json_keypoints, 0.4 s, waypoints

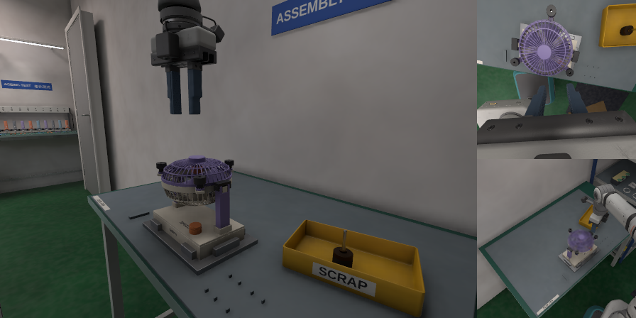R 411 -280 284, 0 0 -100, 2 -100 0, 35. Base. Camera 98 -593 275, 83 53 -19, 54 -84 1
{"arm": {"points": [411.4, -279.2, 403.7, 410.3, -252.1, 283.6, 411.5, -307.1, 283.8]}, "base": [0.0, 0.0, 0.000]}

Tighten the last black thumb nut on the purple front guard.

{"arm": {"points": [420.7, -241.7, 417.3, 433.7, -188.6, 297.1, 405.0, -294.9, 297.5]}}
